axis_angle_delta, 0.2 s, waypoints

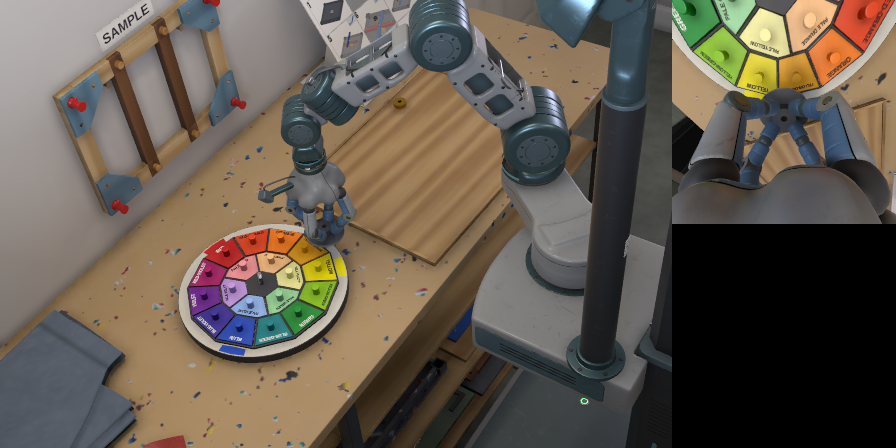R 511 120 92, -1 -1 -100, 32 -95 0, 23, tips 0 -21 156, 21 0 156, 0 21 156, -21 0 156. Base. Camera -376 1017 1388, 48 -50 -72, -80 -58 -13

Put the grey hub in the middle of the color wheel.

position: 2.8 6.4 0.3; rotation: 0.04 -0.03 1.00 5.1; gripper: 0.8; thumb: 0.0 2.3 -1.3; index: -3.4 0.0 -2.3; middle: 0.0 -3.5 -2.4; ring: 3.4 0.0 -2.3
base: 0.0 0.0 0.0
